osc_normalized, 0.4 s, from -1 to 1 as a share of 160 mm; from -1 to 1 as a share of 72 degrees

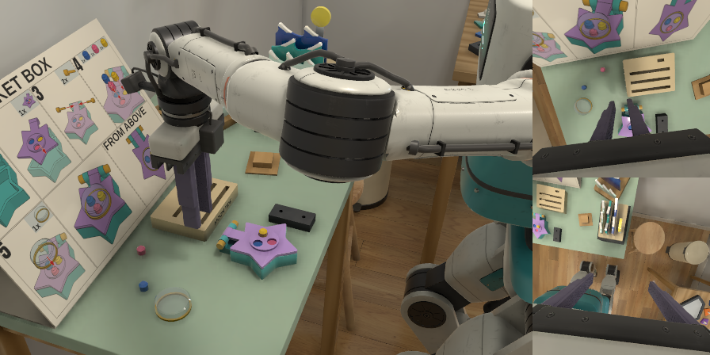R 292 -207 325, 0 0 -100, 0 -100 0, 128. L 503 262 79, -1 0 -100, -4 -100 0, 28. Base. Camera 196 850 630, 26 -76 -60, -95 -32 -1

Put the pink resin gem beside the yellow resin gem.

[0.000, 0.000, 0.000, 0.000, 0.000, 0.000, -1.00, 0.449, 0.178, -0.151, -0.001, 0.000, 0.117, 0.57, 0.000, 0.000, 0.000]
